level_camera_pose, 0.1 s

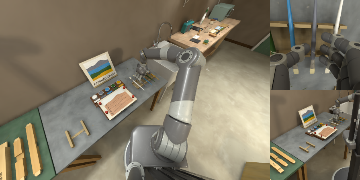R 64 706 655, -6 100 -5, -74 -8 -66, 21, tips 0 -23 176, 30 22 178, 0 21 178, -30 22 178. Base. Camera 779, 0 81 58, 100 0 0
R516677414494600495426492434021t500500500i500500500m500500500r500500500 B500500500

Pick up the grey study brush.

R516677414494600495425492434021
